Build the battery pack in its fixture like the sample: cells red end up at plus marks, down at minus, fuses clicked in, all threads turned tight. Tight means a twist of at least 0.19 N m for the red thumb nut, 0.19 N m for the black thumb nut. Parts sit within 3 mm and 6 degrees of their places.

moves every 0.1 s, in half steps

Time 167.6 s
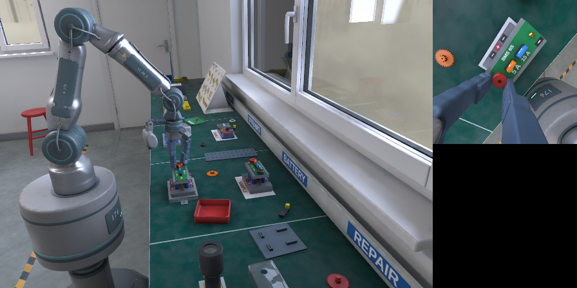C523 R453641523493600496414491450025e389510517

R504498516502622501500
R508498515502622499500
R511498511502622500500
R511498508502614500510
R506498504502572499506
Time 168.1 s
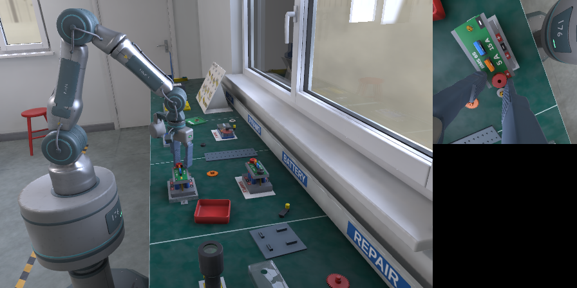C523 R456641526493600505421491560035e391511517

R501496502502520499500
R490496498500454500500
R482498494499404498500
R481498488499382498500
R484498487498378501500
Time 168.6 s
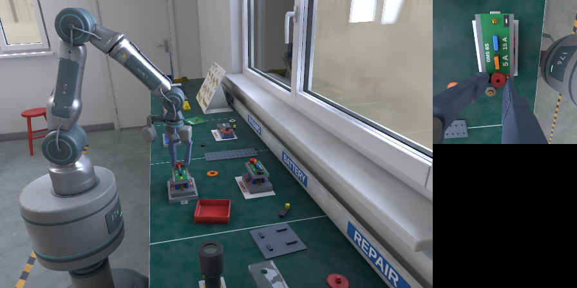C523 R453640525492600501400492502031e390511517

R490498483498378500500
R496498482498378500500
R499498479498378499500
R500498481497386501500
R500498489500428500500
